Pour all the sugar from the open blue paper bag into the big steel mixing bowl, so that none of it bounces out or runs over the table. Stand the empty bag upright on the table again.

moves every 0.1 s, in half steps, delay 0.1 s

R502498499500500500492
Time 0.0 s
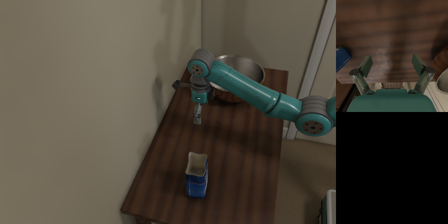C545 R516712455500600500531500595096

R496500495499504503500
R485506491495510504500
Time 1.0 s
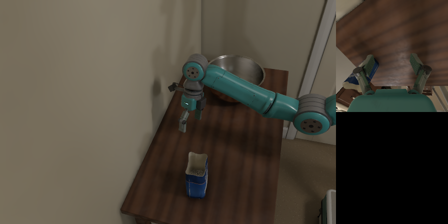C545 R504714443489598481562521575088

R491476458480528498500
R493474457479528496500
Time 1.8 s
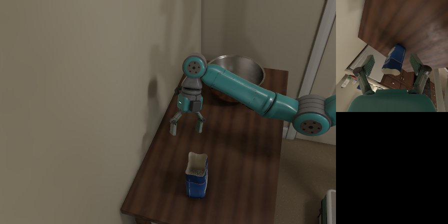C545 R500703423483588455590533529088

R500470459476526491500
R501470458476526489500
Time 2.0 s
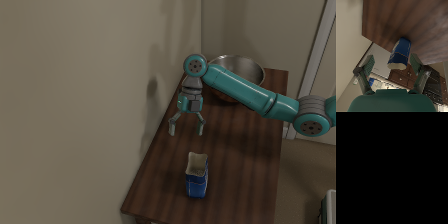C545 R500699419481584449593531517088

R506470458477526486500
R508474457477524486500
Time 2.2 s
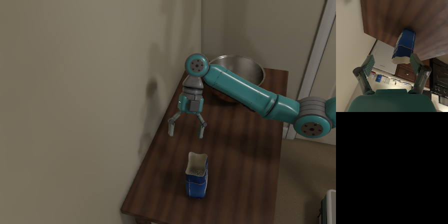C545 R500696414480580444596528505088

R511480456476524484500
R516484456477522482500
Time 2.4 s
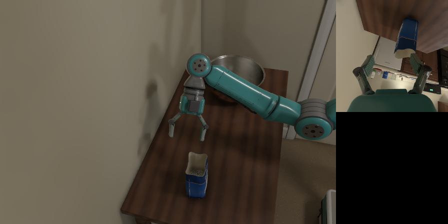C545 R501694409479576439597522494088

R521492458479520483500
R525504461481516482500
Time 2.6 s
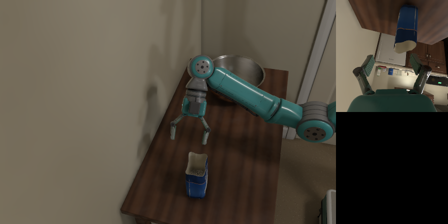C545 R503694405479573435598514485088

R521508469485512485500
R516508478491508489500
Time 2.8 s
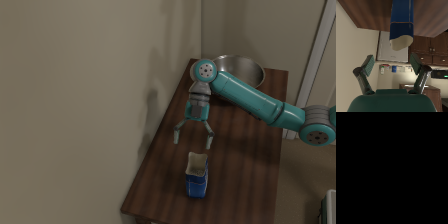C545 R505694402480571432598508480088

R512506486495504493500
R506502493497502497500
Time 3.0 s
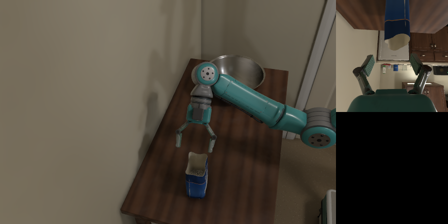C545 R507696399481570431597504477088

R503500497
hold
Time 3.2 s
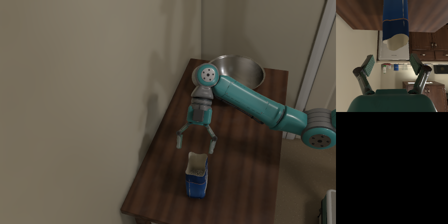C545 R507696399481569430597503477088

hold
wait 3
R504494500
